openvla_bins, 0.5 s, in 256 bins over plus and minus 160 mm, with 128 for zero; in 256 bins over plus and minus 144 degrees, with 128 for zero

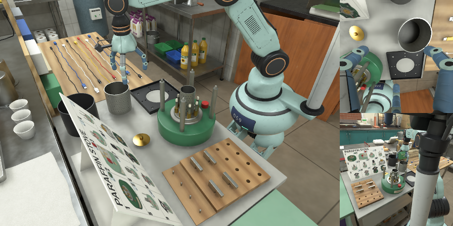R -163 -163 853, 2 77 64, 1 -64 77, 124, tips 0 -70 147, 60 35 146, -60 35 147. Base. Camera 627, 0 -77 -64

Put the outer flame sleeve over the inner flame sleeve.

83 147 170 128 128 128 222 128 128 128 128 128 128 128 128 128 128 128 128
